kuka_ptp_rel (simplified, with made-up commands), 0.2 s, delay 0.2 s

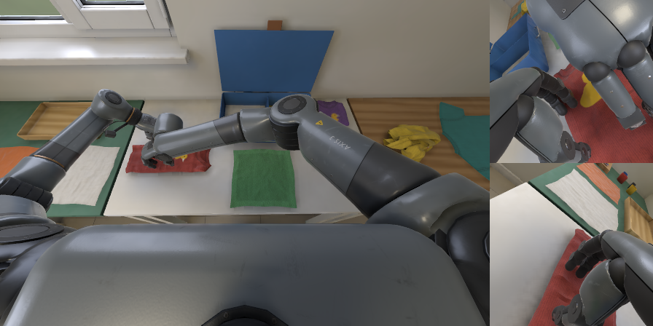R joints 79 -5 -92 70 78 -34 2, 403 324 52, 0 -1 -100, -1 100 -1, 52, tips 16 13 123, 27 81 125, 6 81 125, -16 81 121. L joints 22 61 -29 69 -75 78 83, 504 329 52, 0 0 -100, -1 100 0, 51, tips 17 -13 123, 27 -81 125, 6 -81 125, -16 -81 121. Torso joints 671. Base. Head 0 63. Camera 113 0 626, 45 0 -89, 0 -100 0

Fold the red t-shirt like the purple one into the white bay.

R: PTP_REL {A1 -0.68, A2 -0.72, A3 -0.32, A4 -1.28, A5 0.16, A6 0.37, A7 -0.83}
R: GRIP(51.6)
L: PTP_REL {A1 0.06, A2 -0.73, A3 -0.45, A4 -1.15, A5 -0.21, A6 -0.39, A7 -0.90}
L: GRIP(51.6)
